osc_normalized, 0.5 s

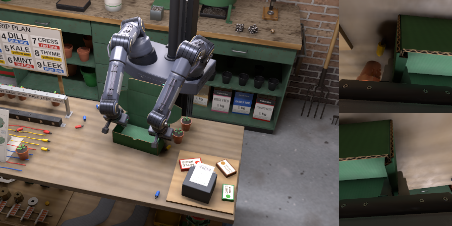R 505 -1 863, -50 -6 -87, 11 -99 0, 8. L 484 223 845, -41 -4 -91, 11 -99 -1, 9. Base. Camera 1687 819 2160, -69 -33 -65, -46 89 4

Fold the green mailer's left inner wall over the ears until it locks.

[0.008, 0.020, 0.006, -0.002, -0.002, -0.006, 0.86, 0.007, 0.016, 0.005, 0.003, -0.038, 0.003, 1.00, 0.000, 0.000, 0.000]
